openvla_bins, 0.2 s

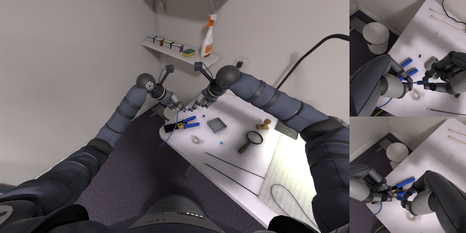R 89 -38 560, -51 70 50, 31 -39 87, 0, tips 15 38 124, 16 55 125, 7 45 63, -11 43 56, -22 42 51. L 45 -37 575, 70 68 20, -5 33 -94, 0, tips 12 -42 123, 17 -53 125, 6 -45 63, -10 -42 56, -22 -42 51. Base. Head 2 50. Camera 1324, 0 -65 -76

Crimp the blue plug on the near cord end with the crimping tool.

127 128 127 125 140 117 0 128 128 128 128 128 128 128 128 128 128 128 128 128 128 128 128 130 129 124 140 117 0 128 128 128 128 128 128 128 128 128 128 128 128 128 128 128 128 128 128 128 128
